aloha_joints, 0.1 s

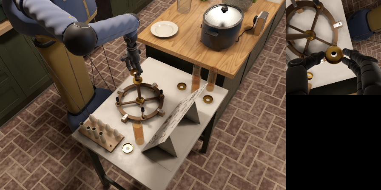R joints 97 26 -118 125 -65 -9 36, 552 -68 157, 0 1 -100, -86 51 1, 52, tips 0 -37 176, 15 37 178, -15 38 178. Torso joints 843. Base. Camera 1180 -1000 1255, -34 54 -77, 88 46 -7
[1.694, 0.461, -2.059, 2.182, -1.141, -0.151, 0.625, 0.34, 0.000, -0.037, 0.176, 0.015, 0.037, 0.178, -0.015, 0.038, 0.178, 0.843, 0.000, 0.000, 0.000]

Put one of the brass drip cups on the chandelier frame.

[1.670, 0.459, -2.068, 2.168, -1.133, -0.175, 0.611, 0.24, 0.000, -0.030, 0.175, 0.015, 0.032, 0.177, -0.015, 0.032, 0.176, 0.843, 0.000, 0.000, 0.000]
